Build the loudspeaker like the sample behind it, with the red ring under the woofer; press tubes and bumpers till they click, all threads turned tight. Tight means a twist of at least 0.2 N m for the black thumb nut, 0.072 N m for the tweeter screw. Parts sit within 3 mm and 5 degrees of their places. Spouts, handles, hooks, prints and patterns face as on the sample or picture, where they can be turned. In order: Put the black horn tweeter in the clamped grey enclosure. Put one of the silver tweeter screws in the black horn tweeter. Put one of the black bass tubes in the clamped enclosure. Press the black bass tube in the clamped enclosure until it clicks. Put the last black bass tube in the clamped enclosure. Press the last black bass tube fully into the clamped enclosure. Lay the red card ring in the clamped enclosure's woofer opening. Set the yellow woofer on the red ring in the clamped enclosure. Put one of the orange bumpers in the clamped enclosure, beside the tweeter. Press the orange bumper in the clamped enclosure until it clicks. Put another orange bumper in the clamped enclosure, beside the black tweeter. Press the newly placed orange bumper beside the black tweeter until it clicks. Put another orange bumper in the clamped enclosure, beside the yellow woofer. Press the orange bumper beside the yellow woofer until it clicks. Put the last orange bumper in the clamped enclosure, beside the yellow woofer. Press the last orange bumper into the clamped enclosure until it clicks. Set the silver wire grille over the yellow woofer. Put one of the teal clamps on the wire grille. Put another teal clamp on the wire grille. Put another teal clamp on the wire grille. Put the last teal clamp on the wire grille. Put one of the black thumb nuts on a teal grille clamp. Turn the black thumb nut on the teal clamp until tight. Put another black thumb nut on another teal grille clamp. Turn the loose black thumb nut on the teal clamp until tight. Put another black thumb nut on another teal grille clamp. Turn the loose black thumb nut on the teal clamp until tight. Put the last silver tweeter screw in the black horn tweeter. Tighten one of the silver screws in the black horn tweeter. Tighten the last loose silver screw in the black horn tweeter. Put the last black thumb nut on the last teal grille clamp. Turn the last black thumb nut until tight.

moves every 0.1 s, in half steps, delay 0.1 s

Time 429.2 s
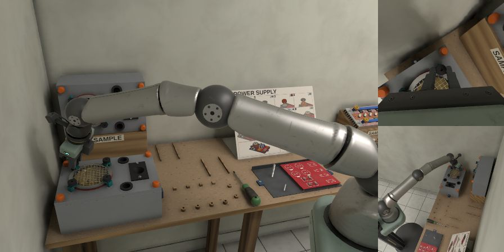C527 R415630438469591529541485590024e519560399

R500504500468598530500e500506500
R500504500472584526505
R500502500494514505500
R500502500519440482500
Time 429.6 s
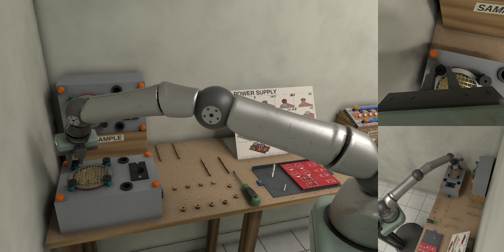C527 R415630438470591530586512550023e519561399

R500502500531408471500
R500502500534402469500
R500500500532402467500
R500500500528418471493
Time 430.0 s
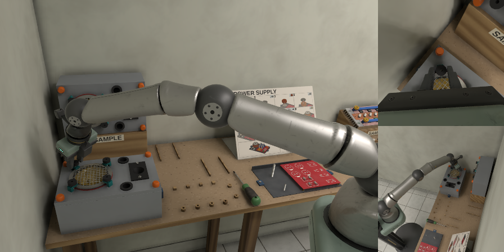C527 R415630438469591529534482592028e519561401

R500500500504486496500
R500500500480560519500
R500500500469592529500
R500502500469598531500
